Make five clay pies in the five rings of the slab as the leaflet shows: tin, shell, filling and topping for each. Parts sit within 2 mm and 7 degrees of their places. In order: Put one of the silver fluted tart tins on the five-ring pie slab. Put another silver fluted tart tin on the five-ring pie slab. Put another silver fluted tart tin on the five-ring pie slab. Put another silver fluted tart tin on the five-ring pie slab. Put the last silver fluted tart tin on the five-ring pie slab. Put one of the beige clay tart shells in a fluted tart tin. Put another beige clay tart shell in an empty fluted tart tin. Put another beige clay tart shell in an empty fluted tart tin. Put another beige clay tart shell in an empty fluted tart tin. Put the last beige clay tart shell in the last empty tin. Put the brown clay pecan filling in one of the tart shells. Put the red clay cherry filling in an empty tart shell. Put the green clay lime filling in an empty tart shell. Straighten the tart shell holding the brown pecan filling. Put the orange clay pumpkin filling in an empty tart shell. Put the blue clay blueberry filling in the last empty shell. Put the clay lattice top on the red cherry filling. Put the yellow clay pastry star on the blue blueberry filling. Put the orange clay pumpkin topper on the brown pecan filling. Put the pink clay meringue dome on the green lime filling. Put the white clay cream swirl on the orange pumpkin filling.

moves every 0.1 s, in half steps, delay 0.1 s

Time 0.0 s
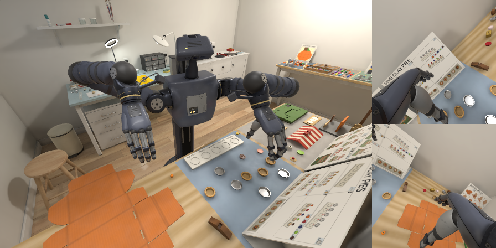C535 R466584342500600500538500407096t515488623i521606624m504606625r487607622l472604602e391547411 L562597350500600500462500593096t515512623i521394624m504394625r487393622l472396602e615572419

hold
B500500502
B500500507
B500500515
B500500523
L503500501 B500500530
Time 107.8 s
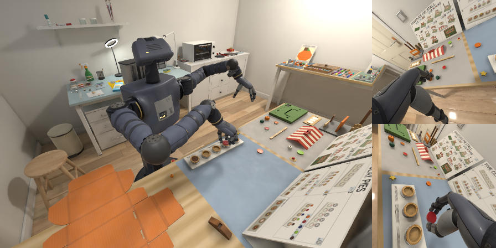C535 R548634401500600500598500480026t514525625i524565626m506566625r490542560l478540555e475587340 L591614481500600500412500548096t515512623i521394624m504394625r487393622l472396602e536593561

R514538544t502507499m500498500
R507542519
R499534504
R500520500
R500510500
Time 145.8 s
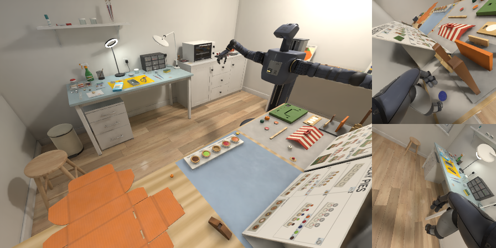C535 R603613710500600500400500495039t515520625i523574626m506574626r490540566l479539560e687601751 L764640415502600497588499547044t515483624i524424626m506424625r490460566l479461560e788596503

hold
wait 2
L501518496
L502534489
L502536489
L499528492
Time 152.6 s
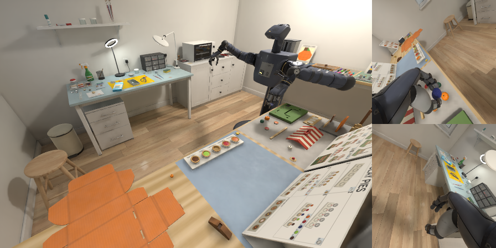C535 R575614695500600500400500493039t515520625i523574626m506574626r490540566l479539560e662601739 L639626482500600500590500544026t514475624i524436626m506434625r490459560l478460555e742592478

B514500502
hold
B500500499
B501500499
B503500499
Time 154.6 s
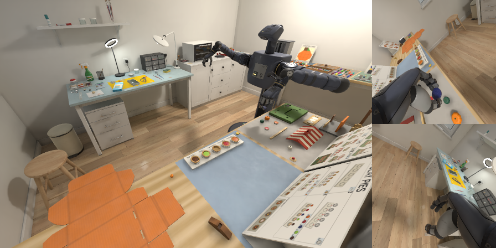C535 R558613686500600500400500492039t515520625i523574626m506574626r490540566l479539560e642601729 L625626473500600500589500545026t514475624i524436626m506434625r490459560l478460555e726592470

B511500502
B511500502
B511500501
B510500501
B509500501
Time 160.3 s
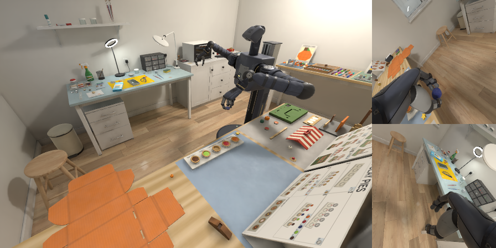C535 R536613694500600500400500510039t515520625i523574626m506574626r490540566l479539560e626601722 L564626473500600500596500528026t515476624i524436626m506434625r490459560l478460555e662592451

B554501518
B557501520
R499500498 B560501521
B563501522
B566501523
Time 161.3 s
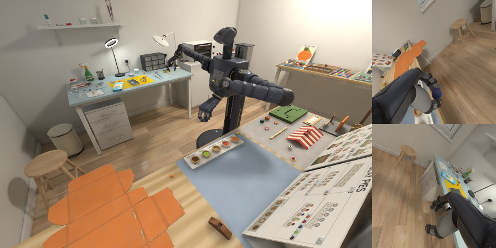C535 R459613651500600500400500493039t515520625i523574626m506574626r490540566l479539560e543601693 L523626438500600500590500544026t515476624i524436626m506434625r490459560l478460555e623592432

B576502526
Lt499494499 B577502526
L499502498 B577502526
B577502527
B577502527
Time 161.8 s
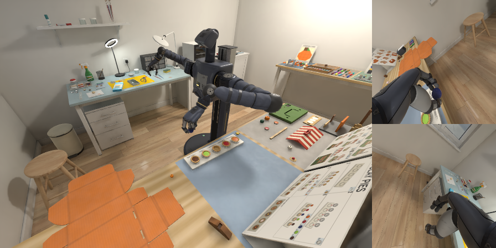C535 R416613620500600500401500484039t515520625i523574626m506574626r490540566l479539560e496601670 L500626414500600500585500552026t514476624i524436626m506434625r490459560l478460555e600592418

B577502526
B576502526
B575502526
B574502526
Lt502494499i499503500 B573502525
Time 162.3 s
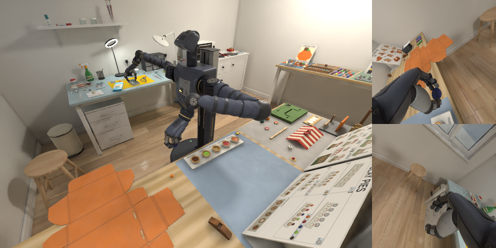C535 R376614583500600500403500474039t515520625i523574626m506574626r490540566l479539560e450601641 L480626386500600500580500560026t513476624i524436626m506434625r490459560l478460555e580592401

B571502524
B569502523
B567501523
B565501522
B563501522
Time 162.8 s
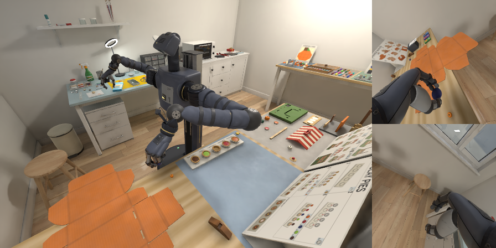C535 R342613546500600500406500465039t515520625i523574626m506574626r490540566l479539560e411601610 L464626360500600500574500567026t515476625i524436626m506434625r490459560l478460555e562592383

B560501522
B556501520
B553501519
L501498502 B550501517
B546501516
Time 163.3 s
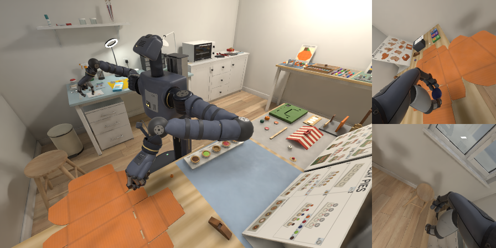C535 R317613513500600500409500458039t515520625i523574626m506574626r490540566l479539560e380601582 L453626337500600500569500573026t515476625i524436626m506434625r490459560l478460555e548592367

B542501514
B538501513
B534501511
B530501510
B526501508
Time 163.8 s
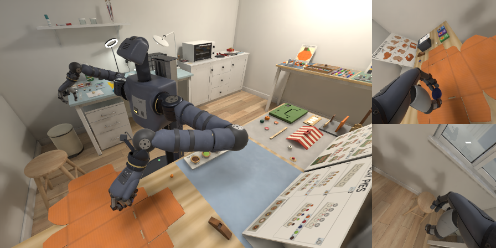C535 R301613488500600500412500453039t515520625i523574626m506574626r490540566l479539560e360601561 L446626320500600500564500577026t515476625i524436626m506434625r490459560l478460555e540592356

B521500506
B517500504
B513500505
B508500505
hold
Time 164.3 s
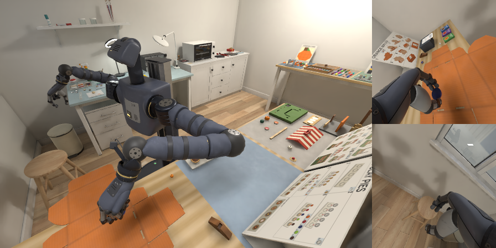C535 R293613477500600500413500452039t515520625i523574626m506574626r490540566l479539560e351601551 L442626311500600500563500578026t515476625i524436626m506434625r490459560l478460555e535592349

B500500505
B500500510
L500500500 B500500518
R499500498 B500500525
B500500531
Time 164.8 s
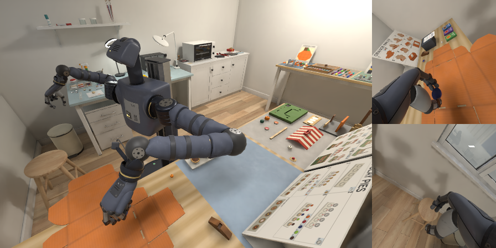C535 R292613472500600500414500449039t515520625i523574626m506574626r490540566l479539560e348601548 L445626311500600500561500580026t515476625i524436626m506434625r490459560l478460555e537592351

R502498499 L503500501 B500500537
B500500543
R499500498 L502500499 B500500550
L502500499 B500500555
B500500561
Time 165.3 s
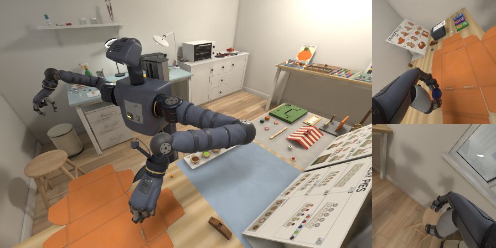C535 R291613450500600500422500437039t515520625i523574626m506574626r490540566l479539560e336601533 L466626313500600500549500587026t515476625i524436626m506434625r490459560l478460555e551592366

B500500565
R502500499 B500500570
B500500573
B500500577
L503500501 B500500580
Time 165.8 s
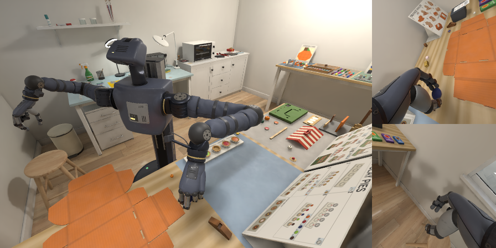C535 R297613413500600500440500420039t515520625i523574626m506574626r490540566l479539560e320601504 L500626323500600500526500597026t515476625i524436626m506434625r490459560l478460555e570592395

R500500500 B499500583
B499501585
B500501586
B500501587
R501500497 B500501587
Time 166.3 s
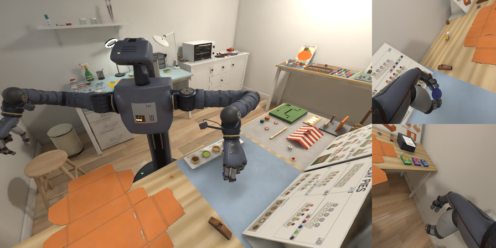C535 R317613371500600500467500406039t515520625i523574626m506574626r490540566l479539560e310601465 L538626347500600500495500600026t515476625i524436626m506434625r490459560l478460555e582592437

B500501586
B500501585
B499501583
B499501581
B500501578
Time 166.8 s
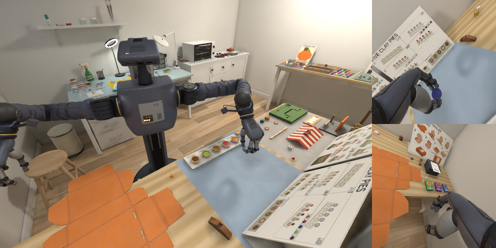C535 R349613336500600500498500400039t515520625i523574626m506574626r490540566l479539560e314600423 L567626382500600500464500593026t515476625i524436626m506434625r490459560l478460555e581592481

R498500501 B500501575
B500501571
Lt500494499i500504499m500501500 B499501566
B499501562
L499498498 B499501557
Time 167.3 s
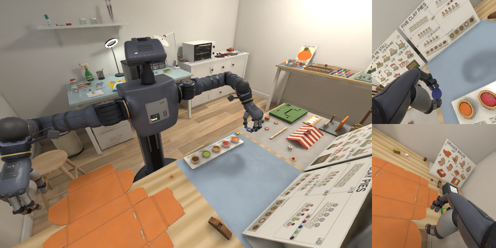C535 R385613315500600500525500403039t515520625i523574626m506574626r490540566l479539560e327600389 L582626418500600500440500580026t515476625i524436626m506434625r490459560l478460555e568592518

R498498501 B500501551
L499500498 B500501544
B499501538
R498500501 B499501532
B499501525
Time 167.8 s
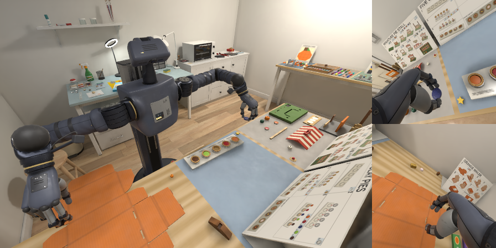C535 R411613307500600500542500409039t515520625i523574626m506574626r490540566l479539560e341600370 L586626443500600500427500568026t514475624i525436626m506434625r490459560l478460555e555592539

L499500498 B500501518
R497502499 L501500496 B500501511
hold
R498500501
hold
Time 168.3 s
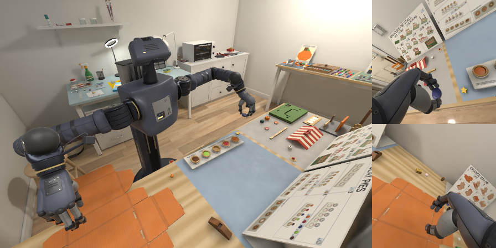C535 R419613305500600500547500412039t515520625i523574626m506574626r490540566l479539560e346601364 L587626452500600500423500564026t514475624i525436626m506434625r490459560l478460555e550592545

hold
hold
L497500497 B500500500
L490502491t502494499
L482504481
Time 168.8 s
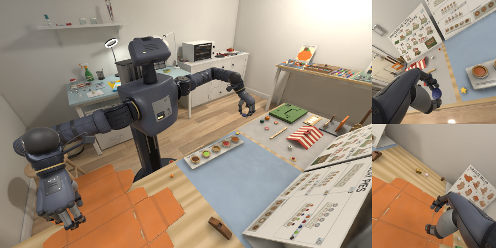C535 R419613305500600500547500412039t515520625i523574626m506574626r490540566l479539560e346601364 L586626451500600500423500564026t514475624i525436626m506434625r490459560l478460555e551592545

L473506472
L459508458
L448510445
L437514434
L430514426500502500500
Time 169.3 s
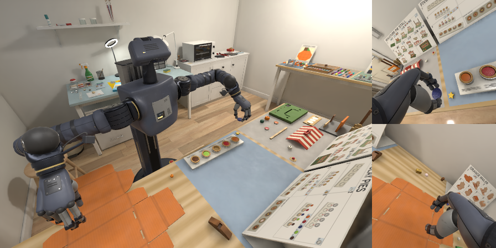C535 R419613305500600500547500412039t515520625i523574626m506574626r490540566l479539560e346601364 L576628441500600500423500564026t515476625i525436626m506434625r490459560l478460555e557594538

L427516422
L427516422e555512399
L428516424e547508385
L428514424
L426516425500502500500
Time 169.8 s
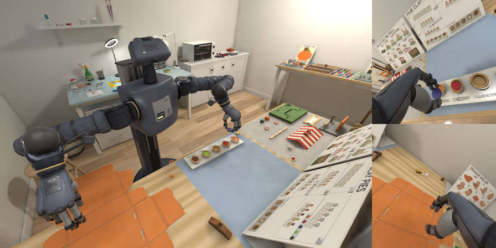C535 R419613305500600500547500412039t515520625i523574626m506574626r490540566l479539560e346601364 L556632421500600500423500564026t515476625i525436626m506434625r490459560l478460555e570597513

L428516424
L435520432
L445526443e501510404
L463534462e497514439
L482536479
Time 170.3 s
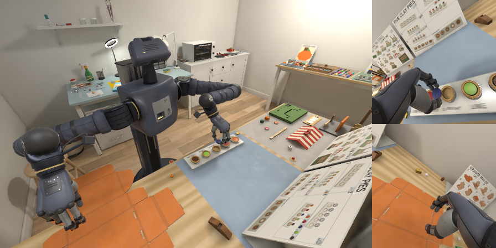C535 R419614305500600500547500412039t515520625i523574626m506574626r490540566l479539560e346601364 L539638404500600500424500565026t515476625i525436626m506434625r490459560l478460555e574602481

L493530494
L498520501
L498510501
L500504500
hold
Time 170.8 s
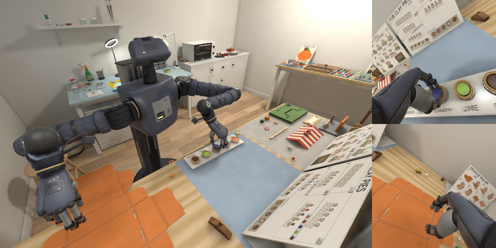C535 R419613305500600500547500412039t515520625i523574626m506574626r490540566l479539560e346601364 L537644402500600500424500565026t515476625i525436626m506434625r490459560l478460555e573605478

hold
hold
L499502498t500497500i499502500m500501500
L501506497t501500500i500501500m500501500
Lt500502500i500499500m500498500
Lt500503500i500497500m500497500
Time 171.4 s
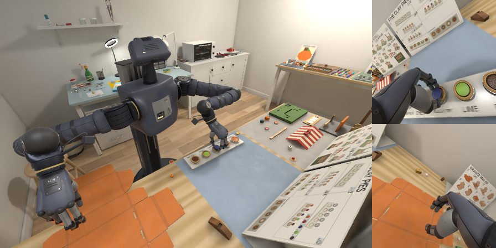C535 R419613305500600500547500412039t515520625i523574626m506574626r490540566l479539560e346601364 L537645402500600500424500565027t515477625i525436627m506434626r490459560l478460555e573606478

L500496500t500503500i500495500m500495500
L500490500t500506500i500489499m500494500r500500501l500500501
L500478500t500503500r500500502l500501502
L502470499t500500499i499495499l501502503
L515472499t500498500i499500500r500500502l501501503
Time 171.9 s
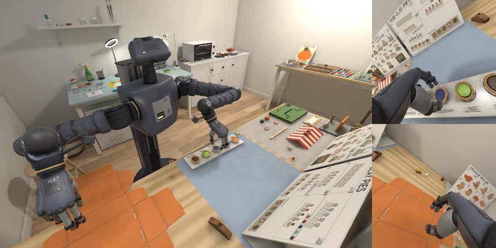C535 R419613305500600500547500412039t515520625i523574626m506574626r490540566l479539560e346601364 L538642402500600500424500565041t515482625i524425625m506427625r490459562l478460556e573605477

L527480499t500499500r500500502
L525490499r500500502
L515496499r500500502l500500501
L506500500r500500502l500500501
hold
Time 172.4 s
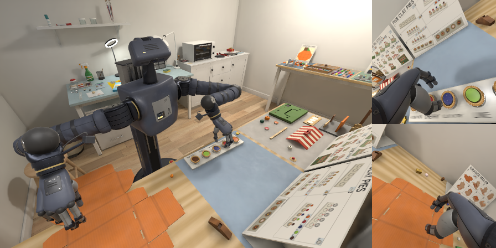C535 R419613305500600500547500412039t515520625i523574626m506574626r490540566l479539560e346601364 L542638401500600500424500565040t515481625i524426626m506426625r490459565l479461559e574602480

L500502500
hold
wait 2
Lt500501500i500499500m500501500
Lt500507501i499491501m499510495
Lt500518501i496479501m499522479
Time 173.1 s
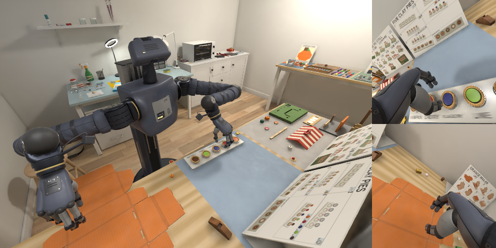C535 R419613305500600500547500412039t515520625i523574626m506574626r490540566l479539560e346601364 L542638401500600500424500565040t515481625i524425626m506427625r490459566l479461559e574602480

Lt500524500i494477500m500527461
Lt500524498i494482498m501518458
Li495489497
hold
Lm500500497
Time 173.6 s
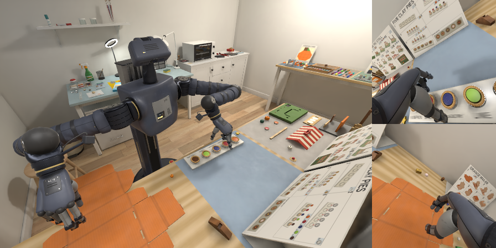C535 R419613305500600500547500412039t515520625i523574626m506574626r490540566l479539560e346601364 L542638401500600500424500565069t515511623i516396624m506457576r490459566l479461559e574602480

hold
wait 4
L502494499t500489502i500505502
L508490499500502500500t500484501i500511502
L522488496t500484496i500511501
L538488494500504500500t500488490i500512496
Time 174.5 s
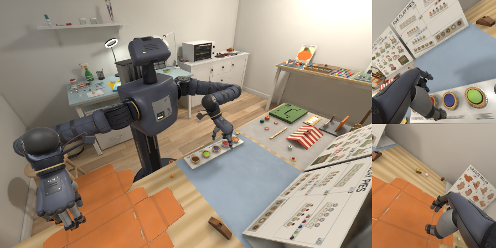C535 R419613305500600500547500412039t515520625i523574626m506574626r490540566l479539560e346601364 L543637401500600500425500566054t515499624i515403626m506456575r490459566l479461559e574602480

L561490493500506500500t501488484i500510491
L579494488500506500500t501490487i501513483
L595498486500506500500t501487492i501511486e500494540
L605500485500508500500t501490497i501510492e499490532
L609500483500508500500t501495499i501510498
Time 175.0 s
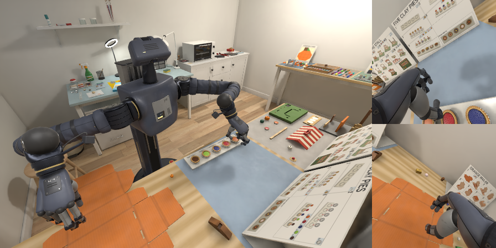C535 R419613305500600500547500412039t515520625i523574626m506574626r490540566l479539560e346600364 L563635398500600501428500570025t516480607i516424608m506456575r490459566l479461559e574600489

L609500483498508501500i501505500
L609500483497510499500t500501500i501505500
L610500485499510498500
L609500483499508498500t500497500
L610500481497508499500t500496500i500501500
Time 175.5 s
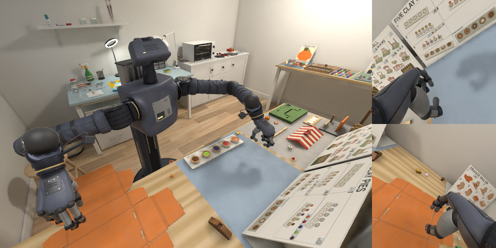C535 R419613305500600500547500412039t515520625i523574626m506574626r490540566l479539560e346601364 L592635393500600501434499575017t517477607i518433608m506456575r490459566l479461559e574600491

L608500482497508499500t500499500i500501500m500500499e502492470
L609502483500508500500t500499499i500503499m500500497r500500498l500500498
L609506483499508498500i500501500m500500499r500501500l501500500
L602518482499510498500t500497499i500502499m500500499r500500499l500500499
L586536484499508498500t501499501i500499501m500500502r500500501l500500501
